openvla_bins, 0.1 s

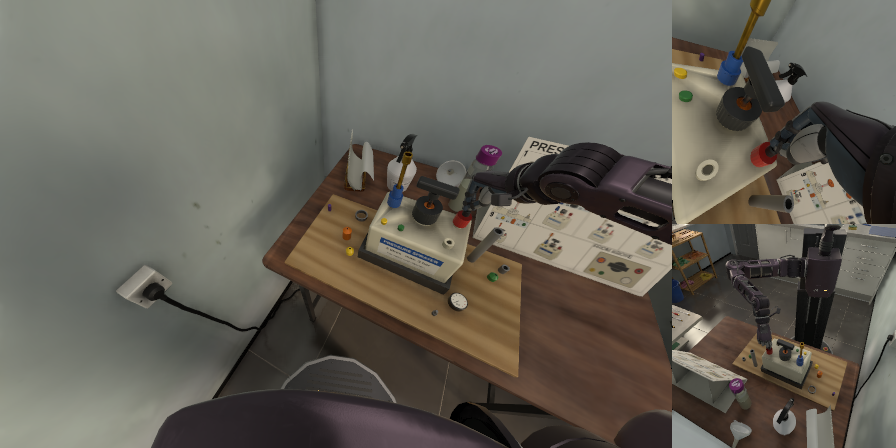R 295 -38 504, 0 59 81, -14 -80 59, 0, tips 14 40 102, 21 42 106, 5 39 104, -9 36 48, -18 35 44. Base. Camera 602, 0 -60 -80

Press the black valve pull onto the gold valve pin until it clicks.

128 128 128 128 128 128 0 128 125 130 128 128 128 128 129 129 128 127 128 128 128 128 128 128 128
